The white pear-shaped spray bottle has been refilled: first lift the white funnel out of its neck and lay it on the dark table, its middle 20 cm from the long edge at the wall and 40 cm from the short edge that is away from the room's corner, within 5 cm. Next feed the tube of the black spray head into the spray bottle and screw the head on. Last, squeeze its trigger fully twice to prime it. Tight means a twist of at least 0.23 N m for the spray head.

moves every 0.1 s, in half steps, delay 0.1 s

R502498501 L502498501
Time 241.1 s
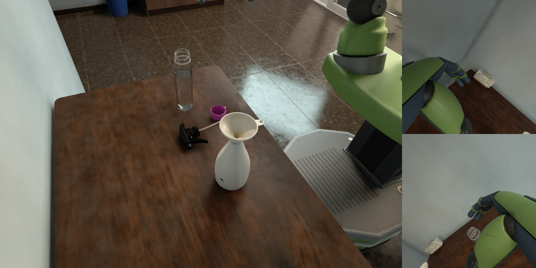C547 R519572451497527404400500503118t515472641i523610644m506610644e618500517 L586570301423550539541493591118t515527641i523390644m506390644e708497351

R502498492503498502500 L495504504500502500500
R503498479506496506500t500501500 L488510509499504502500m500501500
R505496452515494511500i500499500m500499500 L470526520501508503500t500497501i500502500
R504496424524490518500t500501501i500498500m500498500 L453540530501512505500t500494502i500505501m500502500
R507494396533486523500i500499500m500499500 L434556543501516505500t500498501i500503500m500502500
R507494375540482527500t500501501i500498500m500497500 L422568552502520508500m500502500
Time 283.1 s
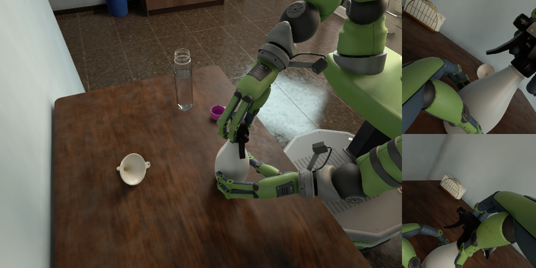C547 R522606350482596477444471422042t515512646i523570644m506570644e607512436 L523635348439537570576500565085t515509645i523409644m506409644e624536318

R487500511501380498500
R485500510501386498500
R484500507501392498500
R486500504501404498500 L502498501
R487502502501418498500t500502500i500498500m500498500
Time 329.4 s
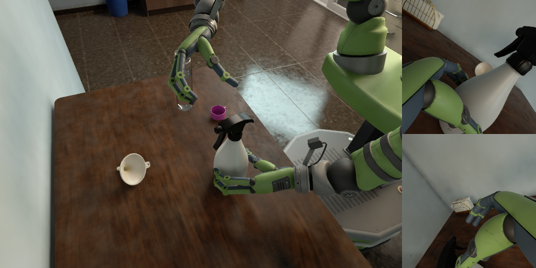C547 R508589366543550424413500451092t515487643i523594644m506595643e560537496 L522635352439537570576500566093t515511644i524403644m506402644e623536320

Lt501513498i499488500m500489500
Lt500516496
Lt500509498i500495500m500495500
Lt500503499
hold
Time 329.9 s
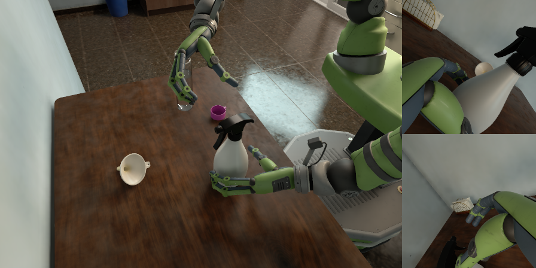C547 R508589366543550424413500451092t515487643i523594644m506595643e560537496 L522635352439537570576500566118t515526641i523392644m506392644e623536320

L503498499
L508496493
L516494484
L528492472
L536490461
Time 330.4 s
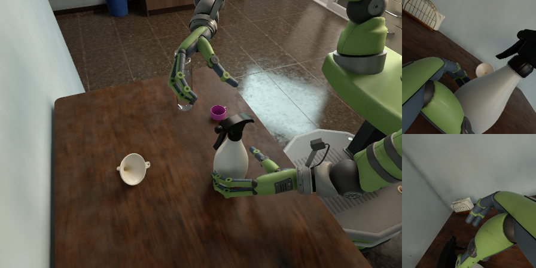C547 R508589366543550424413500451092t515487643i523594644m506595643e560537496 L524635349439537570575500566118t515525642i523392644m506392644e624535319

L545488450
L550488446
L547492446
L541494457e535494476
L525496473
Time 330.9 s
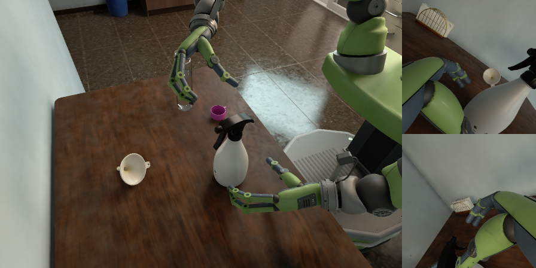C547 R508589366543550424413500451092t515487643i523594644m506595643e560537496 L533633338439537570575500566118t515525642i523392644m506392644e632532314

L514496487
hold
hold
hold
hold
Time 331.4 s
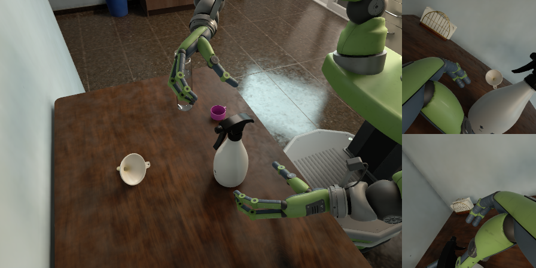C547 R508589366543550424413500451092t515487643i523594644m506595643e560538496 L535633336439537570576500566118t515525642i523392644m506392644e634532313

hold
L500498500
hold
hold
hold
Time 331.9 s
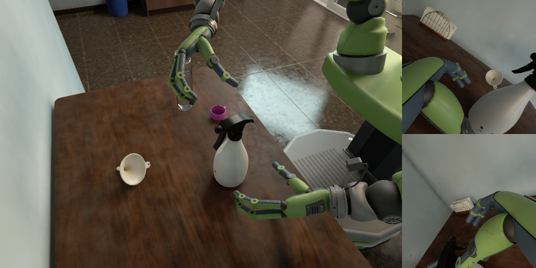C547 R508589366543550424413500451092t515487643i523594644m506595643e560538496 L535633336439537570576500566118t515525642i523392644m506392644e634532313

done
